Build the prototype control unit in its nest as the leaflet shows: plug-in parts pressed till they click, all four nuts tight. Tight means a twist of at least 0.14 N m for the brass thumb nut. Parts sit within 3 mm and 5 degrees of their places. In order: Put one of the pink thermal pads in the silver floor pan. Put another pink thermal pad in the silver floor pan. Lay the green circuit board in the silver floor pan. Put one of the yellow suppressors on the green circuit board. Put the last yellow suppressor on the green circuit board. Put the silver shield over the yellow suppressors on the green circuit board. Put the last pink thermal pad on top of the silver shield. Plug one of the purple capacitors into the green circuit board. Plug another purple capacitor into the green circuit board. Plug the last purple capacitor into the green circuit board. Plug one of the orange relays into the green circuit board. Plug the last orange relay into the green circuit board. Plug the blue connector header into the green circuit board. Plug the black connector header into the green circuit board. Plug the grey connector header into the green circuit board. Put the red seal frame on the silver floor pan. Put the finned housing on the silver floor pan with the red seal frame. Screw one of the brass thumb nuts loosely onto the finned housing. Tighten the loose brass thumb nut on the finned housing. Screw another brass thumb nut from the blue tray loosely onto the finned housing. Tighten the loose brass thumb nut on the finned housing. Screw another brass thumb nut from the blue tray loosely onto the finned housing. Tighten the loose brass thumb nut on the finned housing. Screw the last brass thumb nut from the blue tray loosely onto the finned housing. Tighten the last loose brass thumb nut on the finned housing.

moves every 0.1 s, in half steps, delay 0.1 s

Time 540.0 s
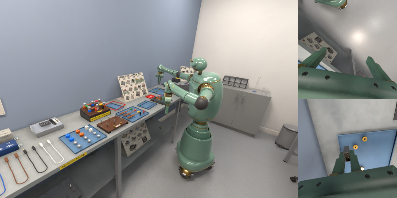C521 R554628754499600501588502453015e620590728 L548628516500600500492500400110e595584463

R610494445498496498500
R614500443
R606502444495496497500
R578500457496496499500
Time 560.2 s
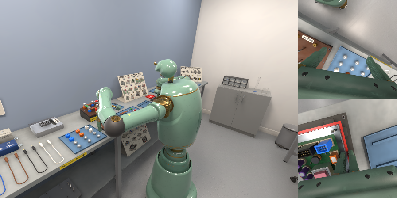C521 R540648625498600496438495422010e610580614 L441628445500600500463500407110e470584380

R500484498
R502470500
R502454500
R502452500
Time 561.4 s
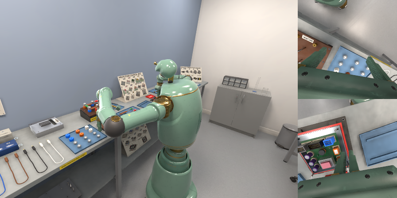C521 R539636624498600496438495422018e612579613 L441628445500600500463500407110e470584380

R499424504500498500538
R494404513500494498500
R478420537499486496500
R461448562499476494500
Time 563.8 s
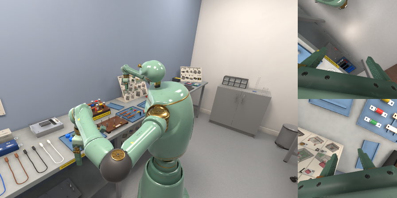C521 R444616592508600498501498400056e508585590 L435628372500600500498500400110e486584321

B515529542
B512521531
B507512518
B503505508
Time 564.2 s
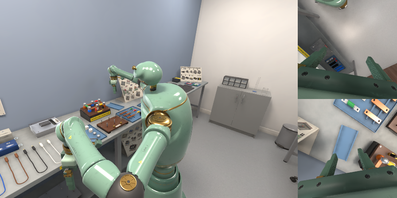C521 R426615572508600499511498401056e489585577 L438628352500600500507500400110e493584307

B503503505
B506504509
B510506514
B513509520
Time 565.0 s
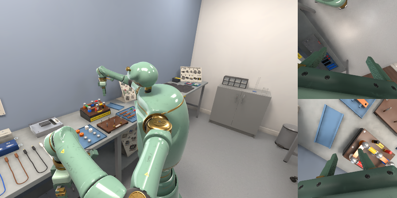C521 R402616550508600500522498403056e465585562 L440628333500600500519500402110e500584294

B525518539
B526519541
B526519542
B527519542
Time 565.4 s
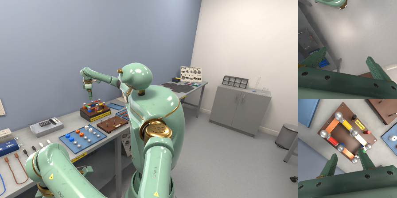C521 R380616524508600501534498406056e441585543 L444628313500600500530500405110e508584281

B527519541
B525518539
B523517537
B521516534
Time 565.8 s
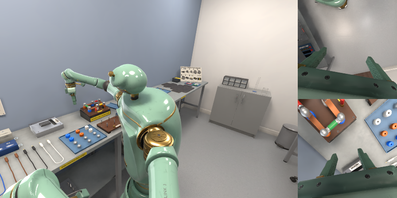C521 R361616495508600502545498411056e420585521 L450628294500600500541500409110e517584270

B519514530
B517511525
B514509520
B510507515
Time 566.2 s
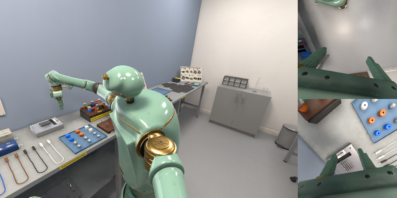C521 R351616475508600502552498414056e407585506 L455628281500600500548500412110e524584263

B506504510
hold
hold
hold
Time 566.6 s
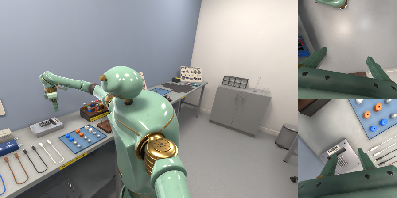C521 R349616471508600502553498415056e404585502 L456628279500600500550500413110e525584261

hold
hold
R488508500500496500500
R470520501502490498500
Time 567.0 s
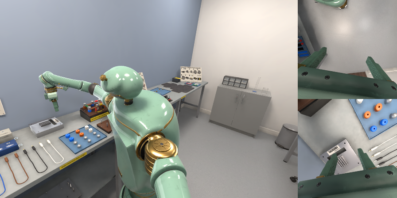C521 R348616471507600503554498416056e404585502 L456628279500600500550500413110e525584261

R442538503504480497500
R417550503506472499500e446526441
R403560503508468499500e437532420
R405560503508468499500
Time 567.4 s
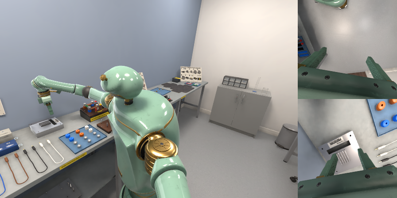C521 R332626472510599507568499427056e393590490 L456628279500600500550500413110e525584261

R427560501506474499500
R453552500506482501500
R478538502
R492526501
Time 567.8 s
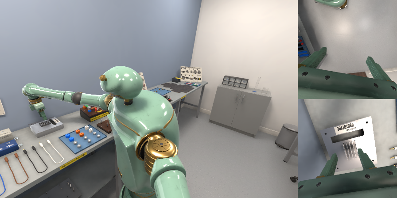C521 R321637472510599512578499437056e386596476 L456628279500600500550500413110e525584261

R498516502
R500508500
hold
hold
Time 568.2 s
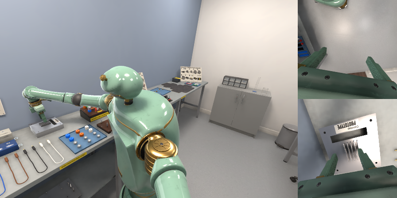C521 R321640472509599512578501437056e386597477 L456628279500600500550500413110e525584261

hold
R506500497500498500500
R511502492
R512510490500498498500
R512520490
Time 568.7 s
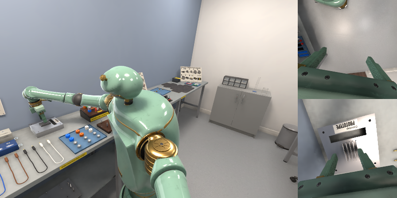C521 R322640471509599512578501438056e387598478 L456628279500600500550500413110e525584261

R509524492
R504522497
R502516500498498500500
R502508500
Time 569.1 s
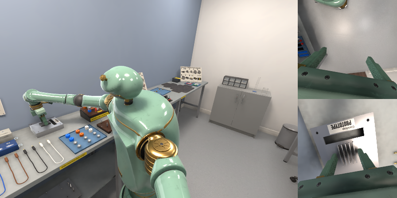C521 R323645470510599512579500438056e388600479 L456628279500600500550500413110e525584261

R500502500500500500500
hold
hold
R502498502500500500460
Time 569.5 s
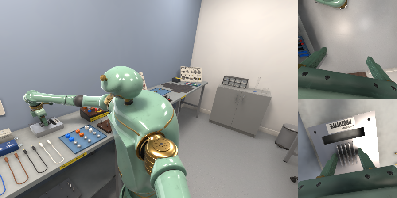C521 R323646469510599512579500439056e388601479 L456628279500600500550500413110e525584261

R502498502500500500460
R500500502500500500460
R500500500500500500490
R500500500500500500490
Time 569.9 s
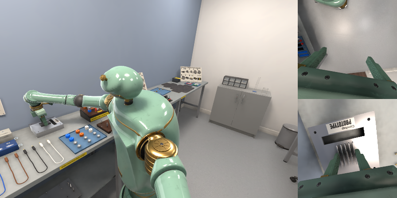C521 R323646470510599512579500439042e388601479 L456628279500600500550500413110e525584261

R500500500500500500490
hold
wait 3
R502482502
R502458502
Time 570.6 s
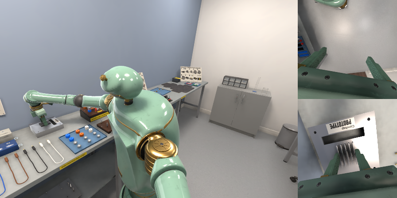C521 R323645470510599512579500439042e388600479 L456628279500600500550500413110e525584261

R504420497
R508390488500502500500e492440501
R521384470500510502500e498422513
R537396448500518502500e503414518
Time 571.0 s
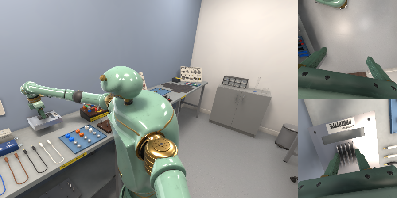C521 R325625466509599512577500436042e387589480 L456628279500600500550500413110e525584261

R555430423500526500500e509430517
R568462404498532498500e511452514
R576484391498536498500
R576494391499536496500
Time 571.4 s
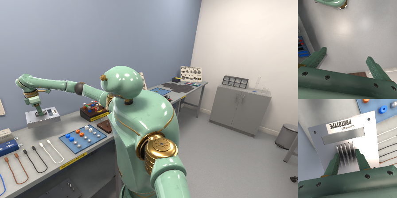C521 R338616447511599509561501421042e389578483 L456628279500600500550500413110e525584261

R575496389500536498500
R577496388498534498500
R576496391498534498500
R576498391500536498500
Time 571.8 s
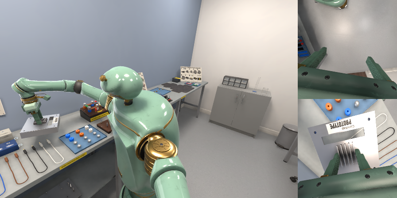C521 R354616424514599506538500408042e387574479 L456628279500600500550500413110e525584261

R575498389500536500500
R575496389498534500500
R572496395498532498500
R564496407498530498500e486486444
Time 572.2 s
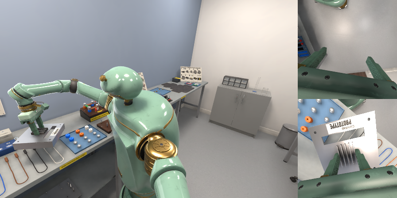C521 R369616401515599503513501401042e383569467 L456628279500600500550500413110e525584261

R547496433498522500500e490492457
R531496458498514500500e492498467
R514498479e497498486
hold
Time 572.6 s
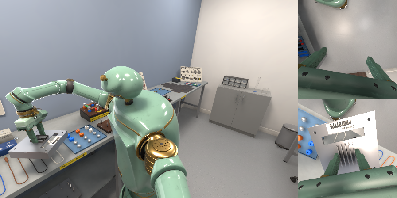C521 R375617390515599501501500400042e381568461 L456628279500600500550500413110e525584261

hold
R504498501
hold
B496498499
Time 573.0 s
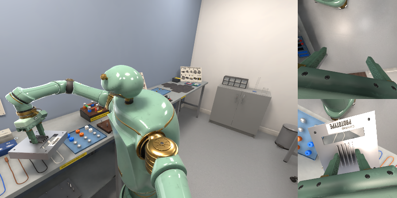C521 R376616390515599500501500400042e382568461 L456628279500600500550500413110e526584261

B487494497
B478490494
B470486492
B462482490
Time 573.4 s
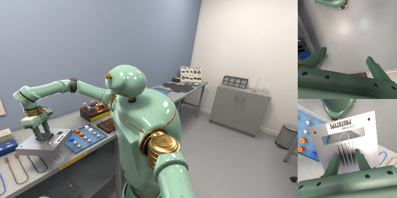C521 R381616400515599500500500400042e388568470 L460628287500600500549500413110e529584269

B454478488
B449476486
B444474485
B440473485
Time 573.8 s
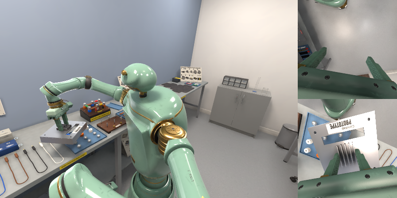C521 R394616424515599499496500400042e405568494 L469628309500600500545500411110e537584288

B439472485
B439472484
B440472484
B444474485
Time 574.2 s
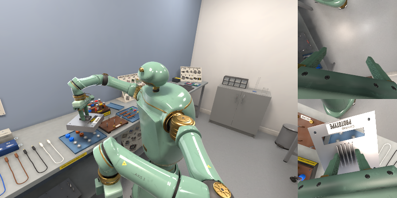C521 R413616453515599498491500400042e426568522 L481628334500600500541500409110e548584310

B448476486
B453478487
B460481490
B468485492
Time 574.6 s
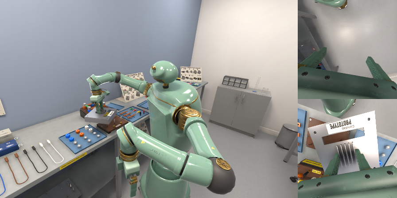C521 R428616475514599498487500401042e443568544 L492628354500600500537500407110e558584326

B476489494
B485493496
B493496498
B495496498
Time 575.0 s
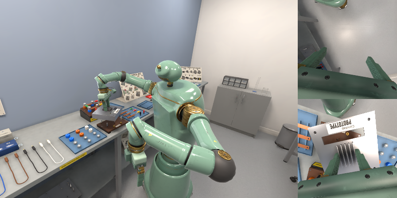C521 R433616483514599498486500401042e450568551 L496628360500600500536500407110e561584332

B490493497
B482488495
R505494505500500500500 B475484493
B469479491
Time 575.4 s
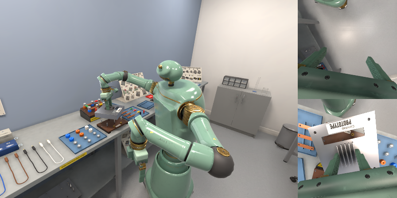C521 R438616491515599498485500401042e456568560 L499628368500600500535500406110e564584339

B463475490
B459472488
B454470487
B450468486
